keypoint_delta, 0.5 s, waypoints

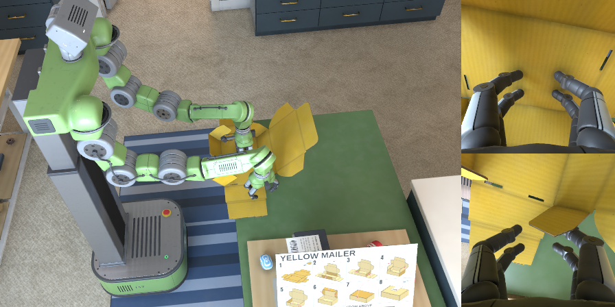R 44 1498 1032, 0 98 18, 92 -8 39, 52, tips 18 -33 147, 18 35 147, -18 33 147, -18 -33 147. L -19 1531 1230, 1 100 -3, -22 3 97, 50, tips 18 33 147, 18 -32 146, -18 -33 147, -18 33 147. Base. Camera 2350, -4 78 63, 100 5 0

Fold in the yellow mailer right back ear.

R498500560511503483483500511t500500500i500497500m500500500r500499500 L499511503500500492498498500t500500499i500500500m500500500r500503502 B500500500
